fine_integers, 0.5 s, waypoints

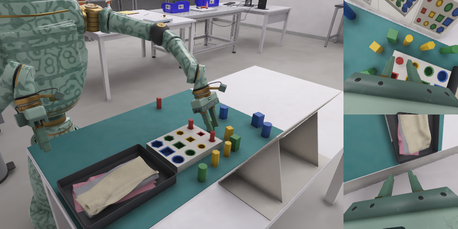R 496 -159 906, 34 0 -94, 94 0 34, 39. L 685 386 847, 45 6 -89, 14 -99 0, 32. Base. Camera 1206 -291 1367, -65 58 -49, 66 75 1
49591,-15854,90624,20382,20328,3579,3923,68548,38605,84655,-30206,-2068,-7203,3238,0,0,0

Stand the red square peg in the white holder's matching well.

49588,-15842,90641,20380,20325,3578,3923,58768,39675,85445,-30637,-386,-6214,3309,-1,3,0
